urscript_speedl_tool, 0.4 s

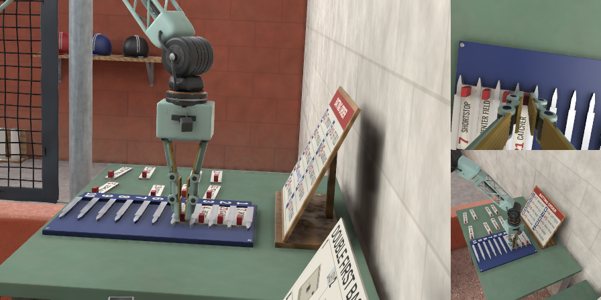R -76 442 1566, 0 100 0, -100 0 7, 11. Camera 489, 1 19 98, 100 -4 0

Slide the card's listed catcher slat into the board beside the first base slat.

speedl(in_tool([0.001, -0.002, -0.002, -0.01, 0.01, 0.00]), a=5)
rq_move(212)
